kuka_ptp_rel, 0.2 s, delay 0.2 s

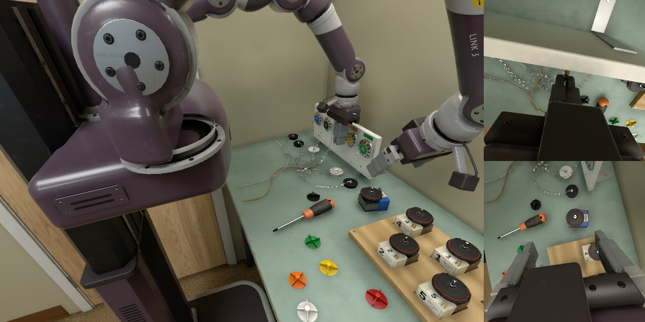R joints 9 41 39 70 51 45 -137, 493 -130 206, 3 55 -83, 100 -6 0, 94. L joints -6 67 13 65 1 37 6, 541 137 128, -4 0 -100, 1 -100 0, 5. Torso joints 880. Base. Camera 92 -475 528, 16 83 -53, 96 -25 -11

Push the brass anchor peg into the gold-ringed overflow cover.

R: PTP_REL {A1 0.02, A2 -0.14, A3 0.09, A4 0.12, A5 0.07, A6 -0.05, A7 -0.12}
L: PTP_REL {A1 0.16, A2 2.13, A3 -1.29, A4 -2.52, A5 0.43, A6 3.28, A7 -0.45}
L: GRIP(0.0)
